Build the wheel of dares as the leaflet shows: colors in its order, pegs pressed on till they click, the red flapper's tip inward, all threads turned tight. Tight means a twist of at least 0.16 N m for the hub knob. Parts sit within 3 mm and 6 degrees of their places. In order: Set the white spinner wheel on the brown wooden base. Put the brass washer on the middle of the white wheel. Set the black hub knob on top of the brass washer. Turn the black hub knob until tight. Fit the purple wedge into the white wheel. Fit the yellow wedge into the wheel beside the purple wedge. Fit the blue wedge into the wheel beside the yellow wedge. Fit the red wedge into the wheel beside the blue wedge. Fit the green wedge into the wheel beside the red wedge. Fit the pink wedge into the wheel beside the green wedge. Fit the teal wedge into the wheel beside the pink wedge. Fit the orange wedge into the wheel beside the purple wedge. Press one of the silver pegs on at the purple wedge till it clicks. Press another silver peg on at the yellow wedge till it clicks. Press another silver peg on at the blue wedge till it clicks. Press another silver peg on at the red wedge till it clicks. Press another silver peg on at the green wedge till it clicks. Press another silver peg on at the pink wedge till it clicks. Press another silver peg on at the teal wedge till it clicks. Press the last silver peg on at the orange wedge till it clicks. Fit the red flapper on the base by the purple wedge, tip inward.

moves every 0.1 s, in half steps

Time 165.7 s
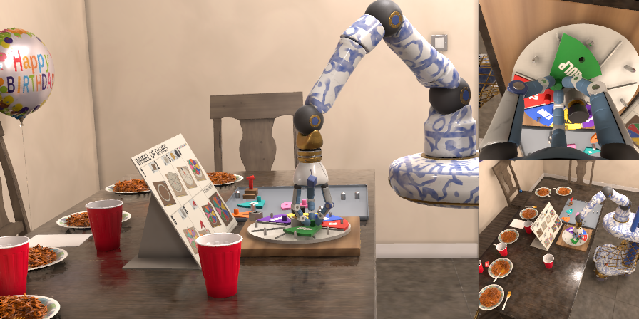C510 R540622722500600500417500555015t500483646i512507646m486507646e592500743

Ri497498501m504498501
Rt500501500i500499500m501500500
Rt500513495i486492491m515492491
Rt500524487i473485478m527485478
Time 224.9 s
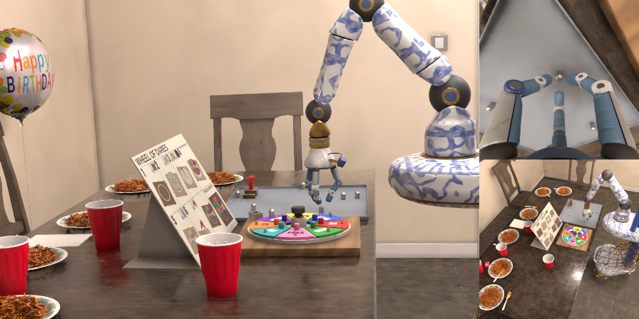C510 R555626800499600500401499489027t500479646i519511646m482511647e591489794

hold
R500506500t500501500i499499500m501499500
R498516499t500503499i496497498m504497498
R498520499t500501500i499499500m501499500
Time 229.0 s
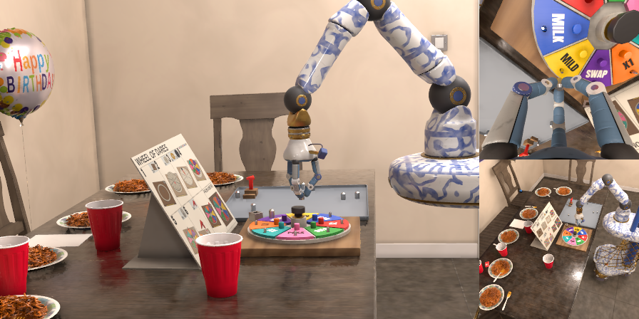C510 R538614763501600501401501489008t500489646i511507645m489506646e590490773

R498522495m522488484
hold
hold
Rt500518490i478488485m523487484
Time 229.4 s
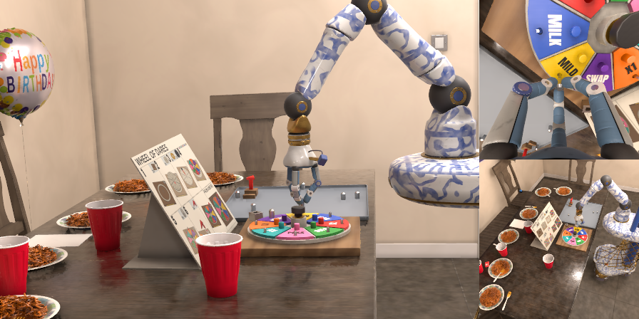C510 R538617762500600501401500489008t500489646i511507645m489506646e588491772

hold
R498504499499500502500
R499506497
R501510498i479488485
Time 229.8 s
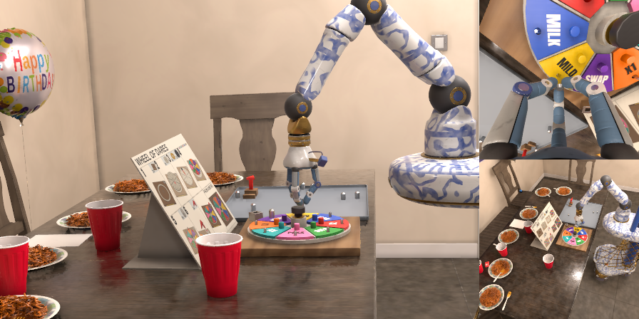C510 R537618761499600500401499489008t500489646i511507645m489506646e588491772

R500510500
R500512500
R500512500
R500510500
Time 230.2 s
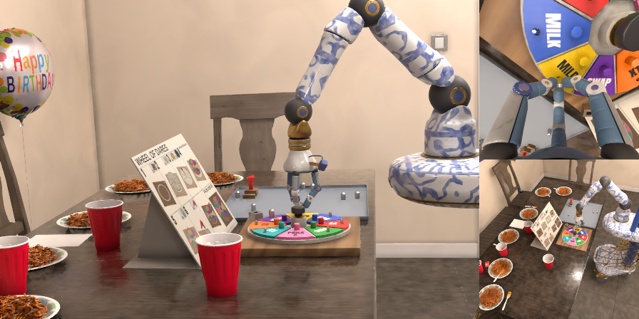C510 R537620761500600500401500489008t500489646i511507645m489506646e587493772

R500508500
R500508500
hold
hold
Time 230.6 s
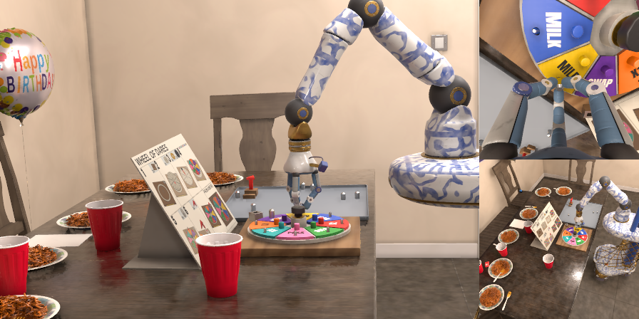C510 R537621762499600500401499489008t500489646i511507645m489506646e586493772

hold
R500508500
R499514502
R499518502
R500518500
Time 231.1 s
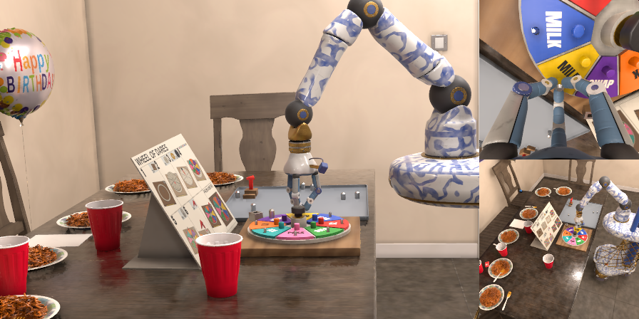C510 R538622762499600500401499489008t500489646i511507645m489506646e585494771

hold
hold
R500502500t500518489i478487485m524488483
R500496500
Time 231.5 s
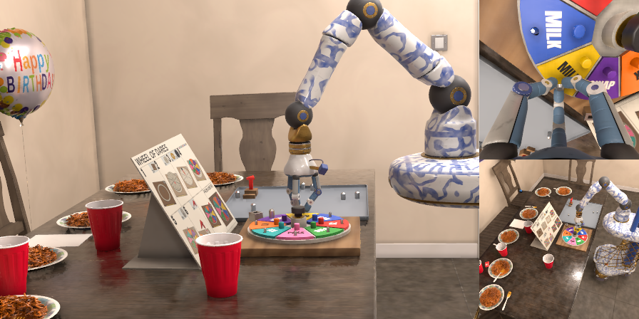C510 R538623762499600500401499489008t500489646i511507645m489506645e585494771

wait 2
Rt500514492i482489489m519490488
Rt500505498i494496497m507496497
Rt500499500i501500500m499500500
Rt500499500i501501500m499501500
Rt500499499i501501499m499501499
Rt500498499i501501499m499501499
Rt500494500i504502500m496503500
